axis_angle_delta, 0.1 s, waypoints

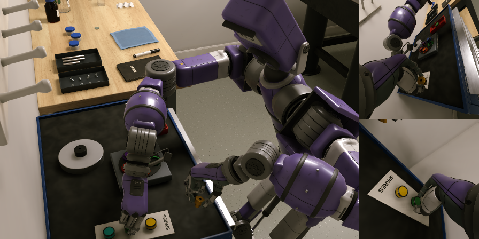R 575 180 26, 32 -3 -95, 17 99 2, 13, tips 15 27 124, 15 67 125, 7 44 66, -10 41 58. L 403 223 108, 31 6 -95, -53 84 -12, 17, tips 14 -30 124, 24 -64 125, 6 -60 125, -10 -43 56. Base. Camera 665 862 888, -25 -75 -61, -95 32 -1

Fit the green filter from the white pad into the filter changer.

right position: 0.0 0.0 0.8; gripper: 0.0; thumb: 0.1 1.6 -0.5; index: 0.2 -1.5 -0.4; middle: 0.0 0.0 -0.2; ring: 0.0 0.1 -0.1
left position: -0.1 0.0 0.0; rotation: -0.72 0.67 0.17 0.5; gripper: 0.3; thumb: 0.2 -1.3 -0.4; index: -0.2 1.1 -0.3; middle: 0.0 0.1 0.0; ring: 0.0 0.0 0.0
base: 0.0 0.0 0.0
